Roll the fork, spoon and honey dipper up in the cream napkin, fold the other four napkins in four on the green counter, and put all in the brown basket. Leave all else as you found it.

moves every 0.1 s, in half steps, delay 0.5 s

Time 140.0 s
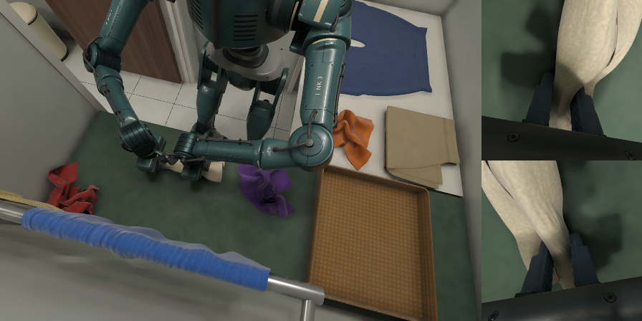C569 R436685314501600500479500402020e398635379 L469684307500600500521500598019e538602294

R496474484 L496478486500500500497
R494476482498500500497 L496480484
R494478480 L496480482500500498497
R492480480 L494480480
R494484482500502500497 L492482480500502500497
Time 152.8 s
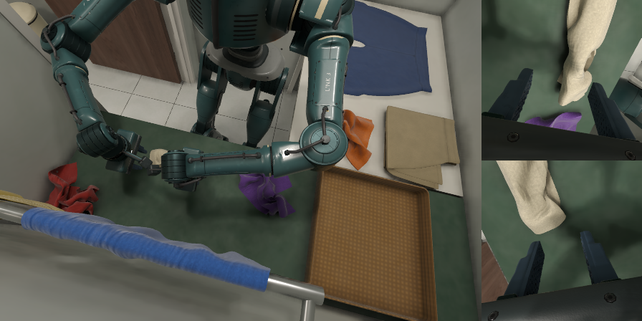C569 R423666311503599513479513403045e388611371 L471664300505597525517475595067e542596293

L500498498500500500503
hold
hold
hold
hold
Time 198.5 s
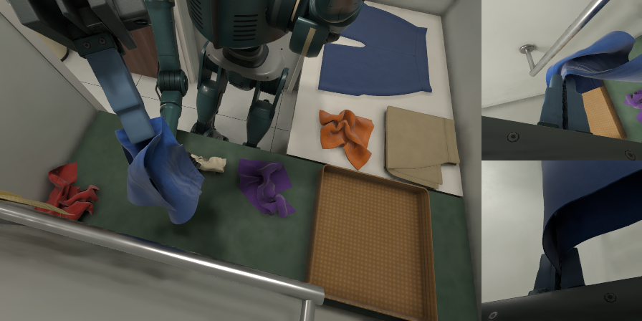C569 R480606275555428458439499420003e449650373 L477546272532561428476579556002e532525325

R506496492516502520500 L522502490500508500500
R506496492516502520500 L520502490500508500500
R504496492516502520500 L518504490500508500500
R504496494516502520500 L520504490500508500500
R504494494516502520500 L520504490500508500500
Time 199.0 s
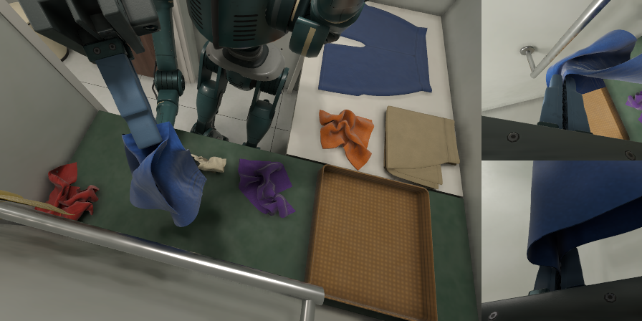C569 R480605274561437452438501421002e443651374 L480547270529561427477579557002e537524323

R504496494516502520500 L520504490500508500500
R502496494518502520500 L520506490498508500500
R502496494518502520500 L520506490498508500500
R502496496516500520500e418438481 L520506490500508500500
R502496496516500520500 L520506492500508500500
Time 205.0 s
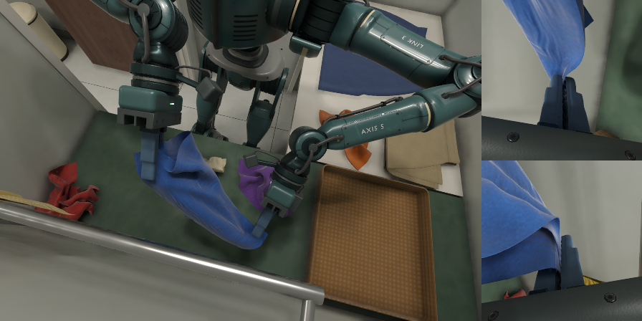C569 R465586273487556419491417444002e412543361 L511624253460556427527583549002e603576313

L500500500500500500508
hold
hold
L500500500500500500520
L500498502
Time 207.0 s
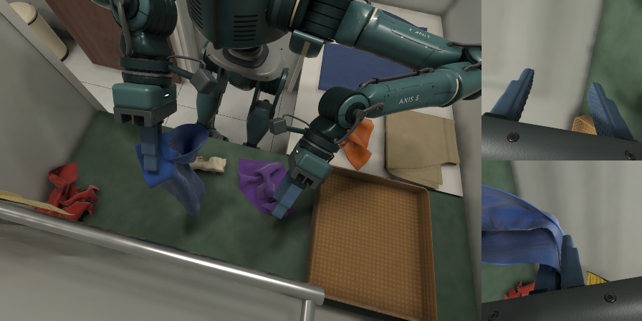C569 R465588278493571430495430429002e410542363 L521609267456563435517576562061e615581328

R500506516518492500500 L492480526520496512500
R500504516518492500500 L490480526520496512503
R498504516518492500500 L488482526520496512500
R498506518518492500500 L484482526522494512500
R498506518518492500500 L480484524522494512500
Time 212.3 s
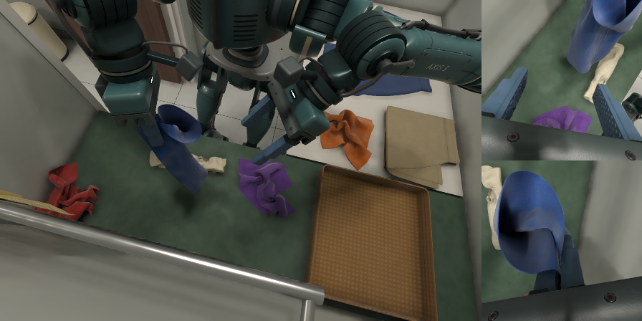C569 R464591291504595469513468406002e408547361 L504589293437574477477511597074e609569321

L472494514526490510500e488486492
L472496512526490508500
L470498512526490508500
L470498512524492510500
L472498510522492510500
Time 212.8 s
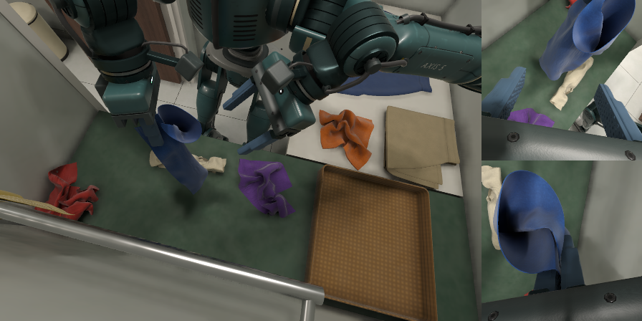C569 R464591291504595469513468406002e408547361 L496586297432573488468486594078e605566318

L470502508516494506500
L468508504
L466516500
L466524496
L470526494
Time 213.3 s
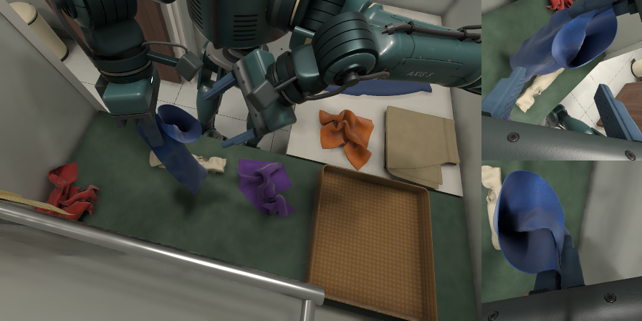C569 R464591291504595469513469406002e408546361 L488585300427568499463462584078e601563315

L474524494e476490488
L478518494
L484512496
L494506498
hold
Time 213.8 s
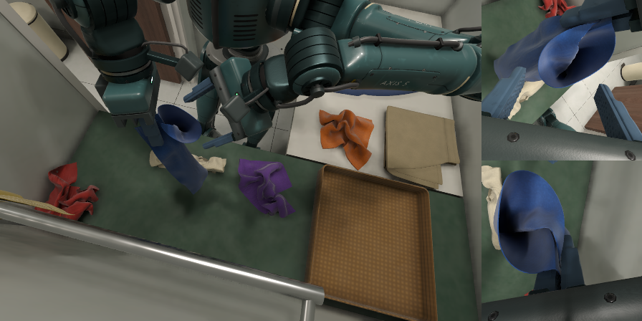C569 R464591291504595469513469406002e408546361 L479590300427568500462459583078e594561310

hold
L500500500
L500500500500500500482
hold
hold
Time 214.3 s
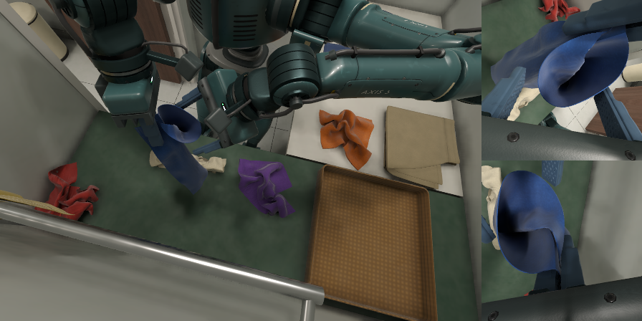C569 R464591291504595469513468406002e408547361 L476593299427568500462459583078e591560308

hold
hold
hold
L500500500500500500490
L500500500500500500490
L500500500500500500490
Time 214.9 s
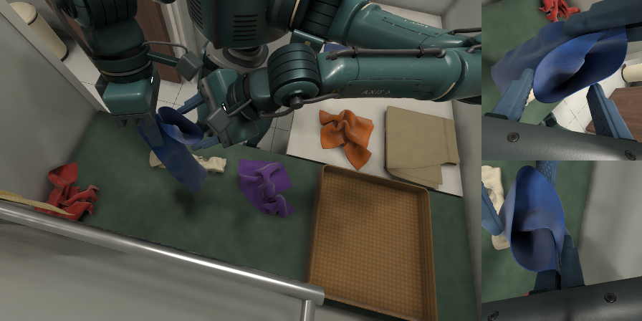C569 R464591291504595469513468406002e408547361 L476593299427568500462459583060e591560308

hold
L500500500500500500490
L500500500500500500503
hold
hold
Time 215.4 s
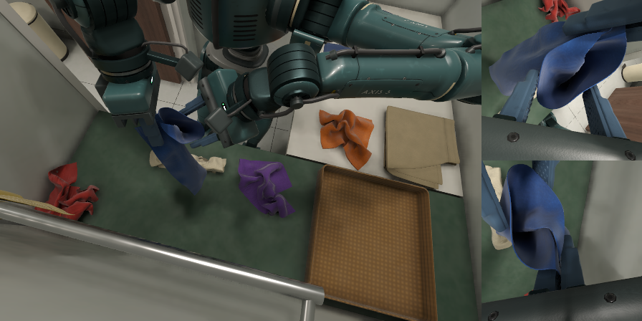C569 R464591291504595469513468406002e408547361 L476593299427568500462459583050e591560308

L500500500500500500490
hold
hold
L500500500500500500497
hold
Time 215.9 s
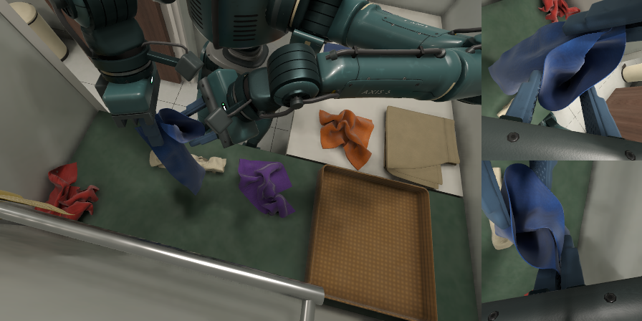C569 R464591291504595469513468406002e408547361 L476593299427568500462459583047e591560308

hold
L500500500500500500490
hold
L500500500500500500497
hold
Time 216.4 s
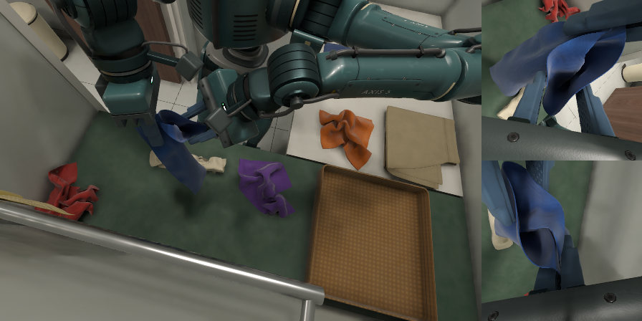C569 R464591291504595469513468406002e408547361 L476593299427568500462459583035e591560308

L500500500500500500490
hold
L500500500500500500497
hold
L500500500500500500494
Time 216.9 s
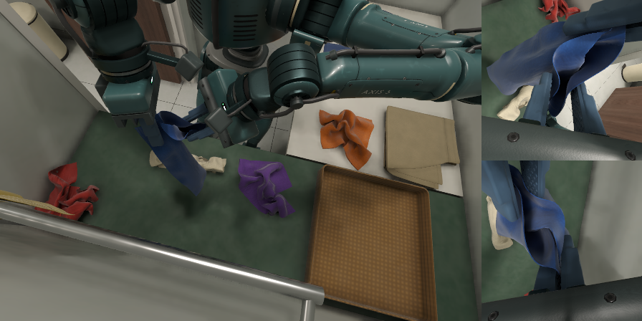C569 R464591291504595469513468406002e408547361 L476593299427568500462459583023e591560308

L500500500500500500494
hold
hold
hold
hold
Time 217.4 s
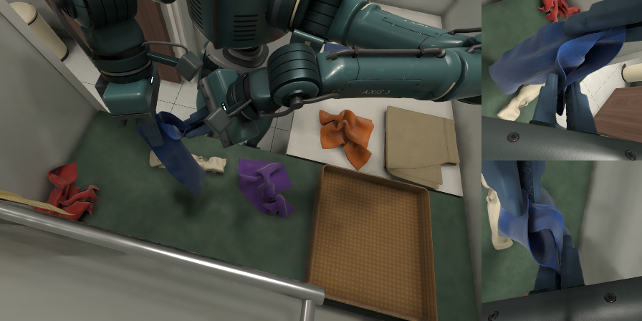C569 R464591291504595469513468406002e408547361 L476593299427568500462459583007e591560308

hold
hold
hold
hold
hold
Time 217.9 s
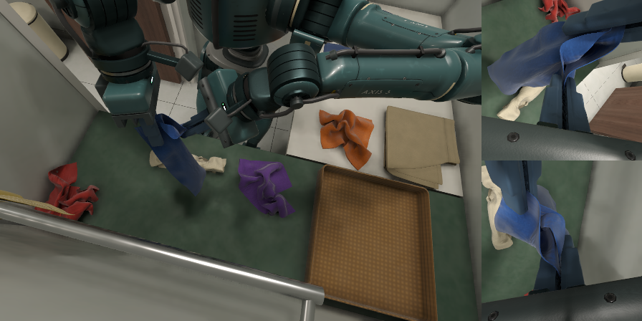C569 R464591291504595469513468406002e408547361 L476593299427568500462459583002e591560308

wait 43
R500500500502502500500 L500500498496502498500
R500500500502504502500 L502500496494506498500
R500502500502504504500 L504498494490510496500
R502502500504504504500 L508498492486512496500
R502502500504506502500 L508498492486512496500
R500500500504508502500 L508500490486512494500
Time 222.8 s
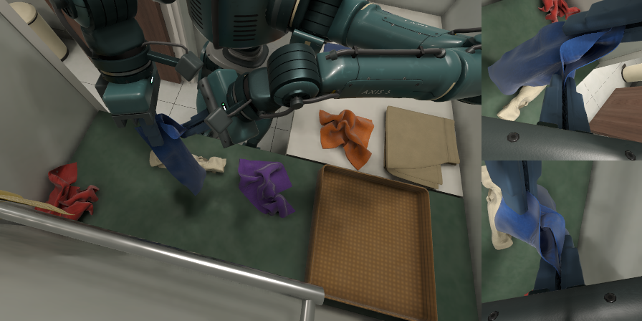C569 R464591291504595469512469406002e409547360 L476593299427568500462460584002e591560308

R500500500504506504500 L506500492486512494500
R500502500504506504500 L506498492486514496500
R500502500504506504500 L506498492486514494500
R500500498504506504500 L506498492486512494500
R500500500504506504500 L506498492486512494500
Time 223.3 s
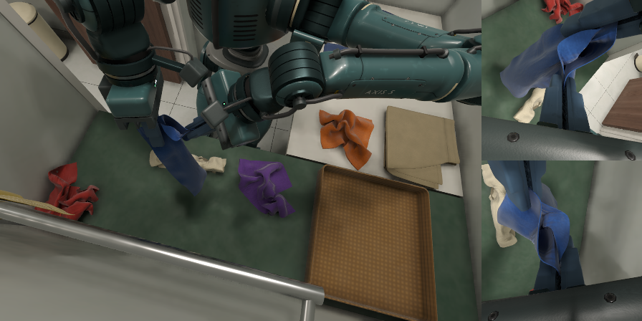C569 R464592291500596472508472404002e411546359 L478592297430571499470472591002e591560308

R500502500504508504500 L508498492486512496500
R500502500502508504500 L506500492486512496500
R502500500502506502500 L506498490486512496500
R500500500504506502500 L506498490484514494500
R500502500504506504500 L508498490484514494500e498492502
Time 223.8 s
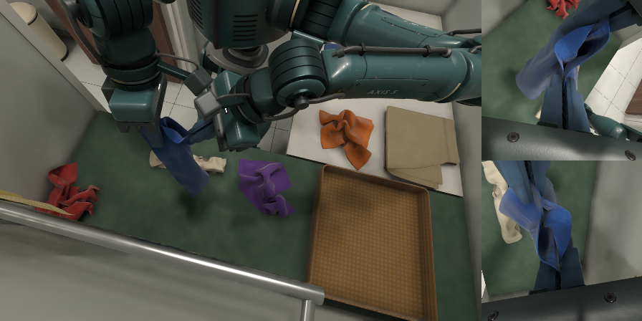C569 R464592291495597476503476403002e415545358 L479592295433574498481485597002e590560308

R500502500504506504500 L506498492486512494500
R500500500504506504500 L506498492486512494500
R500502500504508504500 L506498492486514496500
R502502500504508504500 L506498490486514496500
R502500500504506502500 L508498492488512496500
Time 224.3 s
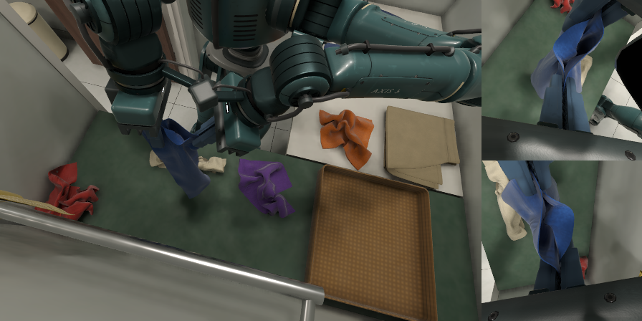C569 R464592291490597479498479402002e418545357 L481591292436577495493500600002e590560308

R500500500502504502500 L506500494488510496500
R500502500502504502500 L504500494492506496500
L502500496494504498500
hold
hold
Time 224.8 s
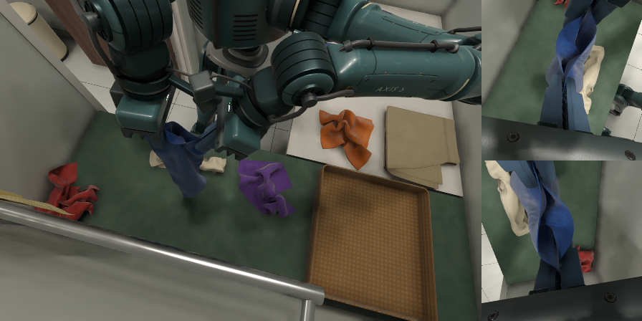C569 R465592291486598483493482402002e422544355 L483591290439579493505513599002e590559308

hold
hold
hold
hold
hold
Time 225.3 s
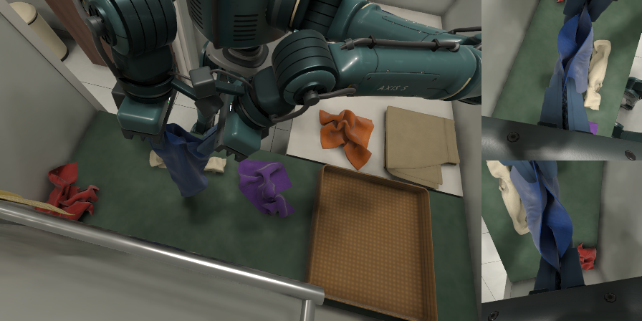C569 R465593291484598484491483402002e423544355 L484591289440580491509518598002e590559308

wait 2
L502498500
L504498500
L506500500
L506500498
L506500498
L506500500
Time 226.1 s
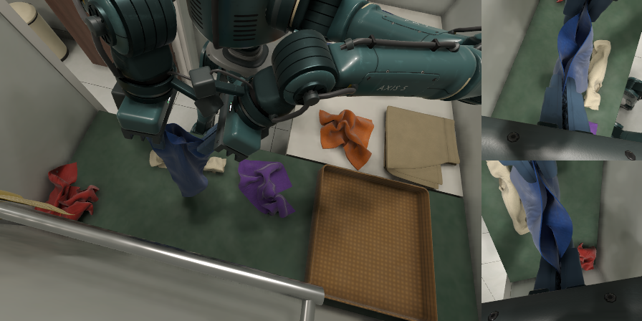C569 R465593291485598484491483402002e422544355 L484591289440580491508517598002e590559308

L506500500
L506500500
L504500500
L504500500
L506500498
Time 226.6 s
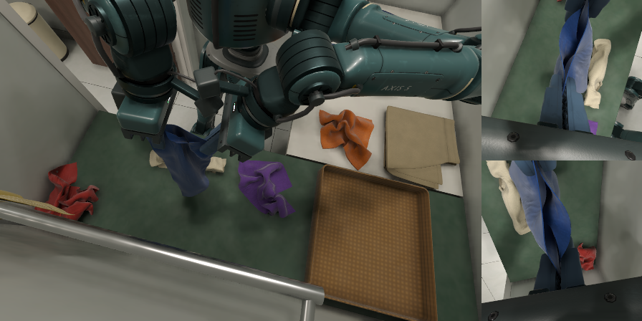C569 R464593291485598484491483402002e422544355 L485591289440580491508517598002e591560308

L506500498
L506500500
L506500500
L506500500
L506500500
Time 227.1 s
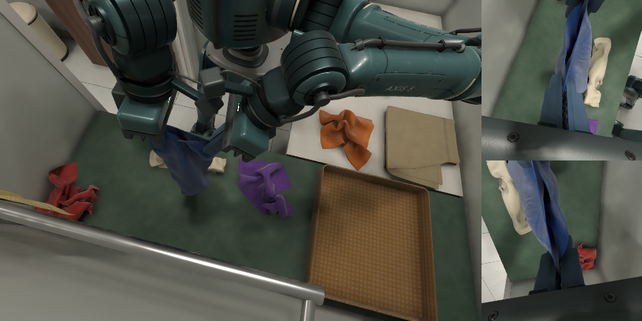C569 R465593291485598484491483402002e423544355 L487591289440580491508517598002e592561309

L506500500
L508502498
R500500500 L500500500
hold
hold
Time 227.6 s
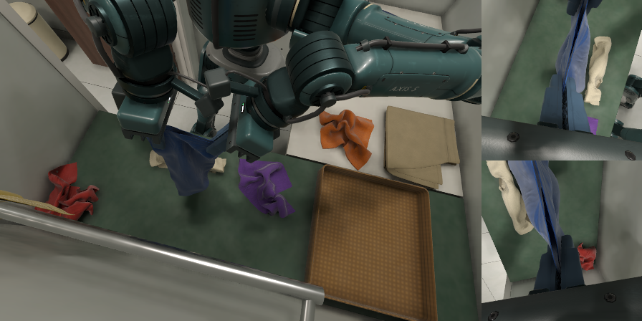C569 R465593291484598484491483402002e423544355 L488591289440579491508517598002e593561309

hold
hold
hold
hold
hold
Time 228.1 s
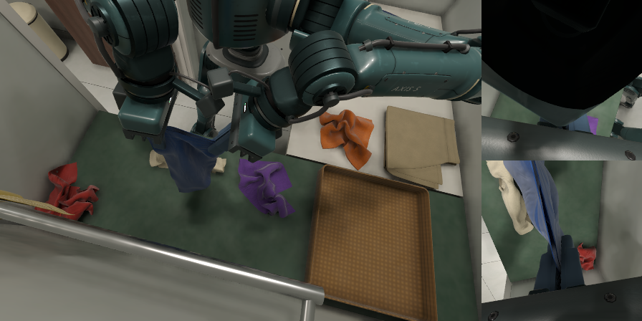C569 R465593291484598484491483402002e423544355 L488590289440580491508517598002e594561309

hold
hold
hold
hold
hold
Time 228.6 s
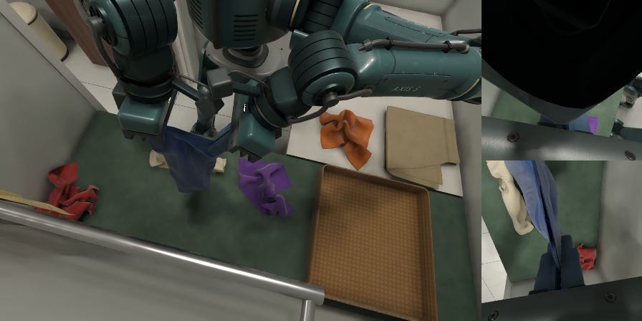C569 R465593291484598484491483402002e423545355 L488590289440580491508517598002e594561309

hold
hold
hold
hold
R504504500500502500500 L504506498500504498500
R510510500502506498500 L508510494502508498500
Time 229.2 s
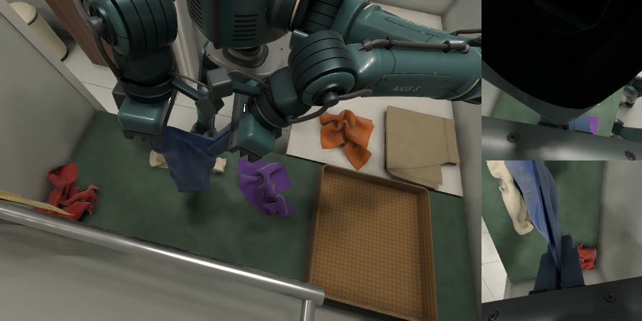C569 R465593291484598484491483402002e423544355 L488590289440580491508517598002e594561309

R518518500502510498500 L514514492502510498500
R524522500502514496500 L518516490502512498500
R524522500502514496500 L520518490502514496500
R524522500504514496500 L520520490504514496500
R524524500504514496500 L520518490504514496500
R524524500502514496500 L520518490504514496500
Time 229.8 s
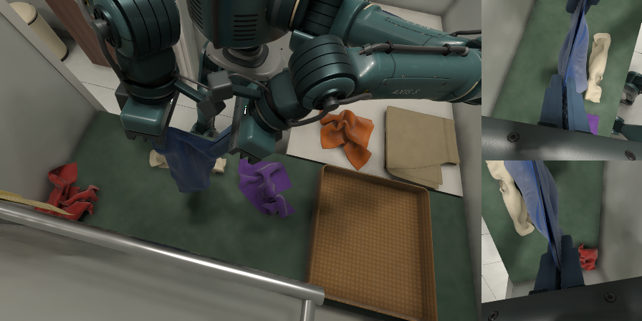C569 R466594291485598486488484402002e424545353 L490592288441580494512517598002e594563309

R524522500502514496500 L520518490502514498500
R524522500502514496500 L520520492502514498500
R526524502502514498500 L522518490502514496500
R524522500502514498500 L520518490504516496500
R524522500504516496500 L520518490502516496500
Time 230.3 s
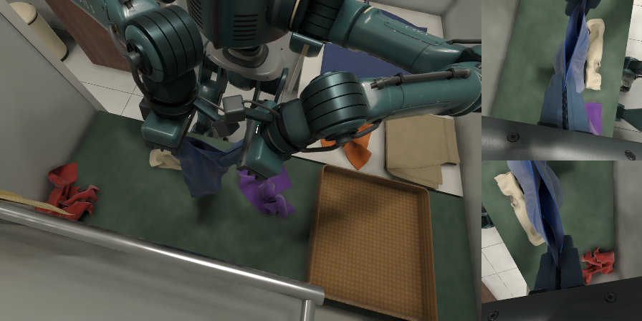C569 R473601291486599490475487404002e429549350 L495597285443582504526513596002e595567309

R524522500504516496500e520508494 L520520490502514496500
R522520500502512496500 L518516490502512496500
R518516500500510496500 L516514492502510498500
R514514500502508498500 L510510496502508498500
R510510500502506500500 L508508496502506498500
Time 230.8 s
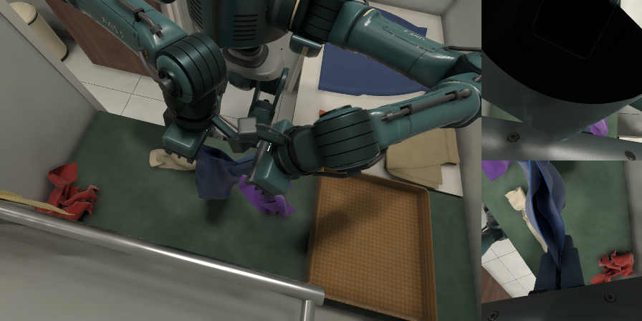C569 R479607291488599494462490408002e434552347 L501602282447584514539510591002e596570308

hold
hold
hold
hold
hold
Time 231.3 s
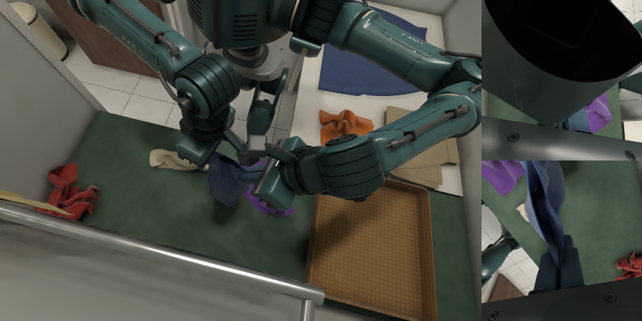C569 R484611291490599497452493413002e437554346 L505606280451585520548507587002e595571308

hold
hold
hold
hold
hold
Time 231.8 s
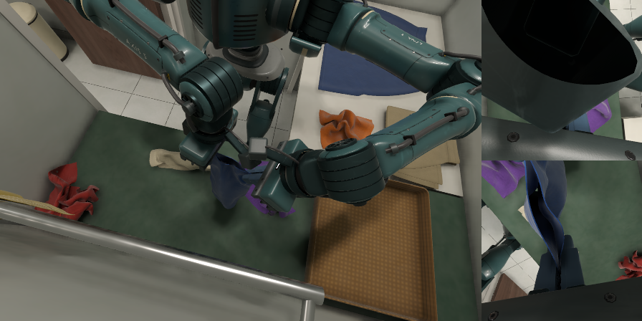C569 R485612291490599497451493413002e438554346 L505606280451585521549507587002e595571308

hold
hold
R500506496 L500508496
R500514492498500500500 L500516492498500500500
R500524488 L498524486498500502500e498502498
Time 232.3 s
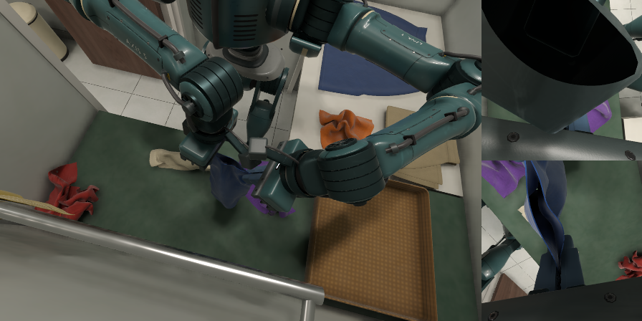C569 R485612291490599497451493413002e437554346 L505606280451585521549507587002e595571308

R498528484498500500500 L496528484498500502500e498502498
R496528480496500500500 L496528482496500502500
R494528478496500502500 L498526482
R496526476494498502500 L498526480496498502500
R496522476492496500500 L498524478492494504500
R494520472488494498500 L498522476490494504500
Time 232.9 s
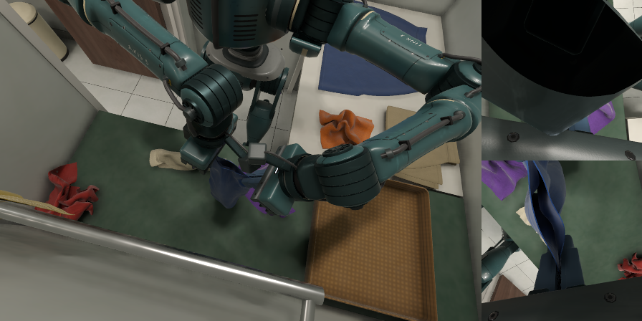C569 R485615289490599497452492413002e438557345 L505610278451585520549508587002e595572307

R492518468486494498500 L496520476492494504500
R492520468488492498500 L496518476492492504500
R494520470488492498500e496506498 L498520478490492506500
R494520472486492500500 L498522480488494506500
R494520476486492502500 L496522482488494504500
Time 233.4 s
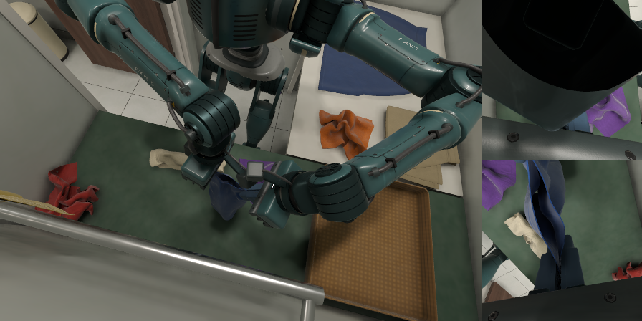C569 R483622283490599491453487412002e438561343 L504617272448584514546514587002e595575307

R492524476486494502500 L496524484488494504500
R492526476486494502500 L496526484488494506500
R494526478486492502500 L498526484488494506500
R494524478486492502500 L498528484488492504500
R494524478486492502500 L498526484488492504500e502500502
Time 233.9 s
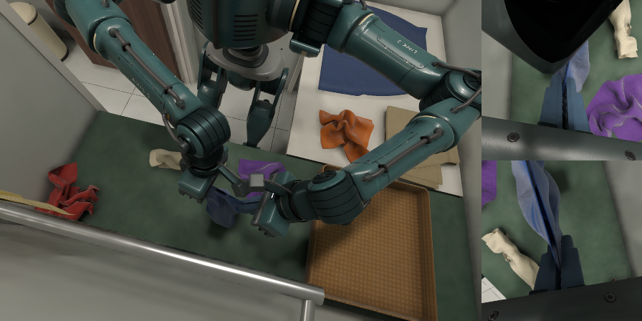C569 R482628275492597478460477411002e437563342 L503623266444583503540524588002e596577307

R494524478488494502500 L498526484488494504500
R494524478488494502500 L496524484488494504500
R494522476486492502500 L496526484488494504500
R494522476486492500500 L496524484488494504500
R494522478486494500500e498508498 L498524484488494504500
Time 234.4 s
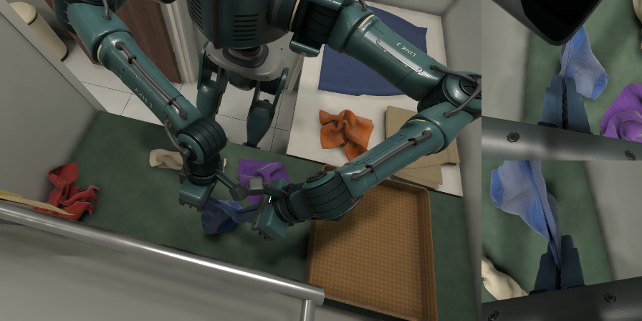C569 R480635269492593465466465413002e435567342 L502630262440580491533535587002e598579308

R492522476486494502500e502506498 L498524484486496504500
R494522476486492502500e498512498 L498524482486496504500
R492522476486492500500e490524496 L496526482488494504500
R492522476486494500500e488532496 L496526482488494504500
R492522476486494500500 L496524482488496504500
